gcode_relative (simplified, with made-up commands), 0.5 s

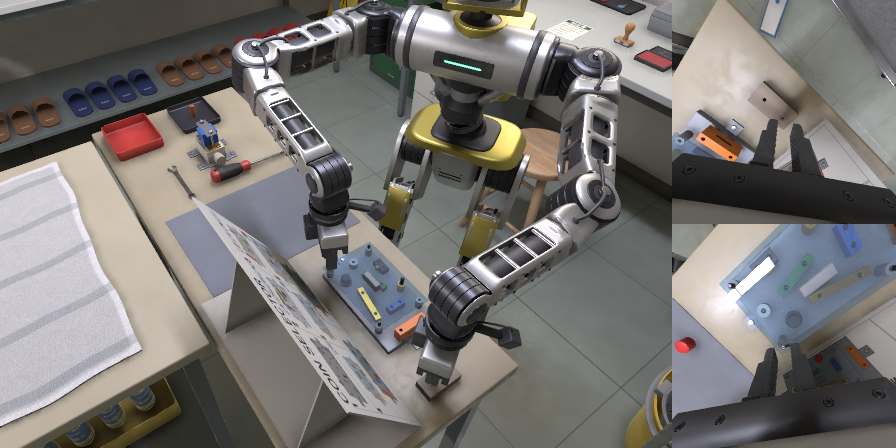R 476 -96 66, 0 0 -100, 78 63 0, 18. L 600 164 63, -1 -1 -100, 100 6 -1, 18. Base. Camera 1008 202 803, -61 -33 -73, -47 88 0

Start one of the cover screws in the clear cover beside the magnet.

T2 G91 G1 X0.8 Y2.3 Z-8.2 A-0.1 B-0.1 C1.0 S17.8
